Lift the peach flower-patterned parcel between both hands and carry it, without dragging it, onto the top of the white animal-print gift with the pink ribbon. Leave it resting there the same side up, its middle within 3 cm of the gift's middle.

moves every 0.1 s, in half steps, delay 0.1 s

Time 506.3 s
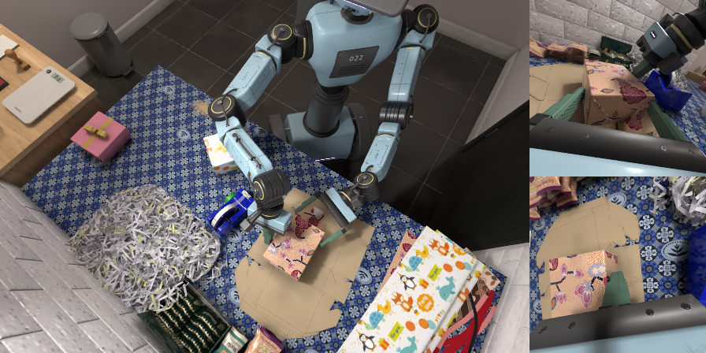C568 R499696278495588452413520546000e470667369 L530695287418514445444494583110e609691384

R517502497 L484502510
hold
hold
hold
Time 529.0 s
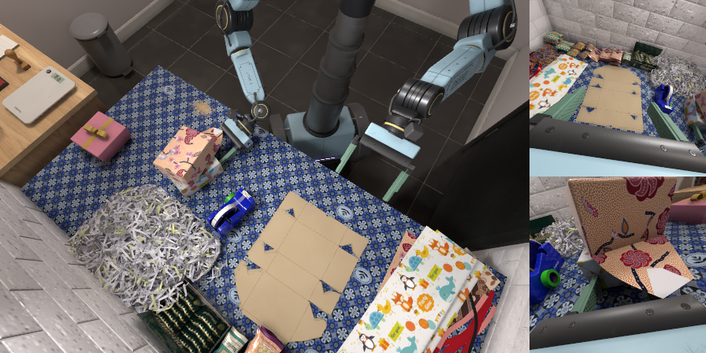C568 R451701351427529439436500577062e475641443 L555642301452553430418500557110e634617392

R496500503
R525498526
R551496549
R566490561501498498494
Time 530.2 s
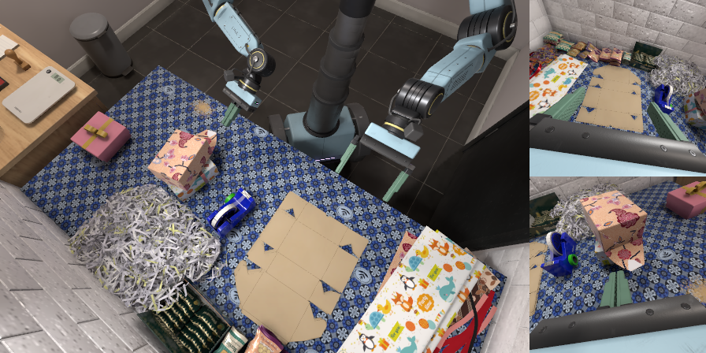C568 R464677369444560443428500570000e457624461 L555642301452553430418500557110e634617392

R495468497
R496490498
hold
hold
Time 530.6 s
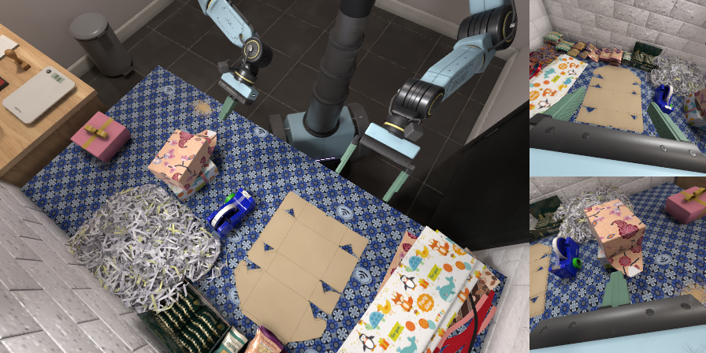C568 R463671369446562443428500570000e453619460 L555642301452553430418500557110e634617392

R504494505500500500540
R512488511500500500540
R518480518500500500540
R520476522502500501540
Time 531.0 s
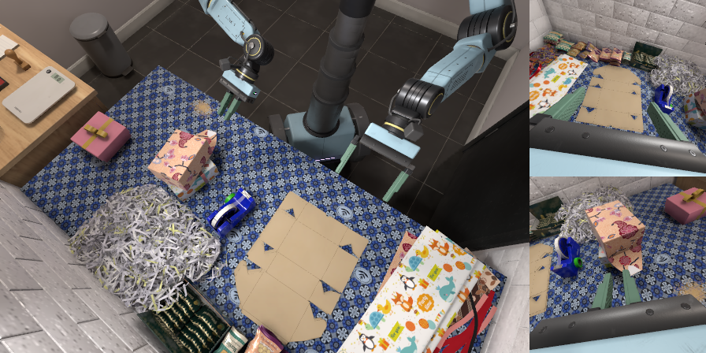C568 R465669370446562443428500570026e453619461 L555642301452553430418500557110e634617392

R520476522500500500540
R518480518500500500540
R514484516500500500540
R511488510500500500534
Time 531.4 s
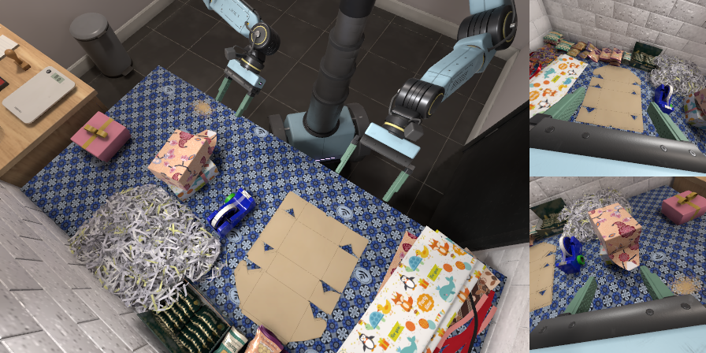C568 R469664375446562443428500569083e453618463 L555642301452553430418500557110e634617392

R506494505
hold
R500500500
hold
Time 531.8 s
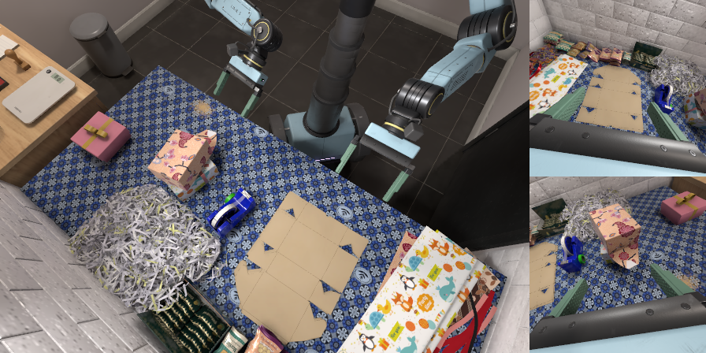C568 R470663376445562444428500570110e453618464 L555642301452553430418500557110e634617392

hold
hold
hold
hold
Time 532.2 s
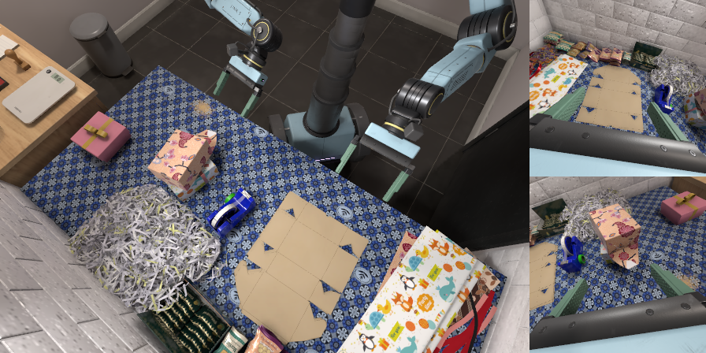C568 R470663376445562443428500570110e453618464 L555642301452553430418500557110e634617392

hold
hold
hold
hold
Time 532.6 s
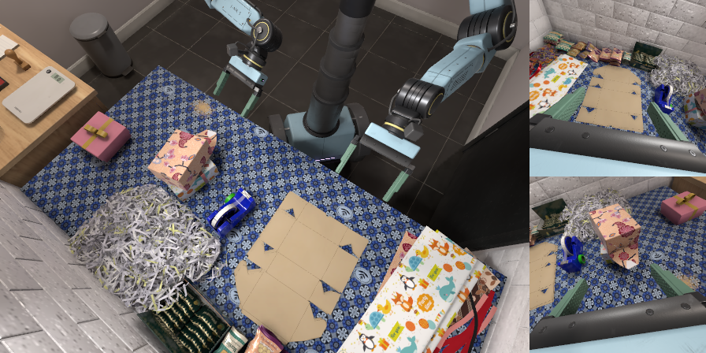C568 R470663376445562443428500570110e453618464 L555642301452553430418500557110e634617392

done
